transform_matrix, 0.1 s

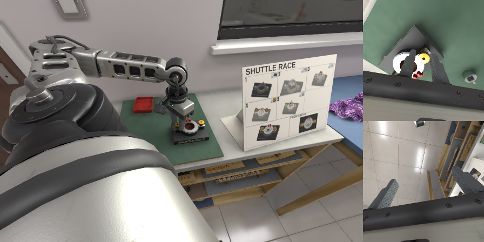R 318 -125 372, 0 0 -100, 0 100 0, 110. L 284 372 73, 0 0 -100, -15 99 0, 30. Base. Head 55 45. Camera 87 67 449, 41 58 -70, 82 -57 0
right matrix: -1.000 0.001 0.000 0.318 0.001 1.000 0.002 -0.125 0.000 0.002 -1.000 0.372; gripper: 0.110
left matrix: -0.989 -0.148 0.004 0.284 -0.148 0.989 0.001 0.372 -0.004 0.000 -1.000 0.073; gripper: 0.030
base: 0.000 0.000 0.000
head: 0.958 0.779

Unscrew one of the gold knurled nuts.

right matrix: -1.000 0.000 0.000 0.318 0.000 1.000 0.002 -0.125 0.000 0.002 -1.000 0.372
left matrix: -0.990 0.139 -0.002 0.284 0.139 0.990 0.006 0.372 0.003 0.005 -1.000 0.073; gripper: 0.025
